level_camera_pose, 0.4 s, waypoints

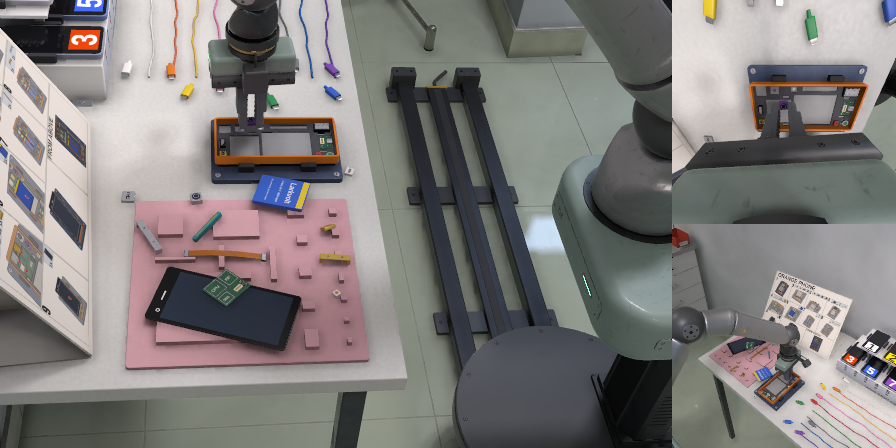R -50 867 1023, 0 100 0, 98 0 19, 11. Camera 918, 6 72 69, 100 -8 0
R488717506500600500598500519011

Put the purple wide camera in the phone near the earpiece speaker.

R483719509500600500599500510009
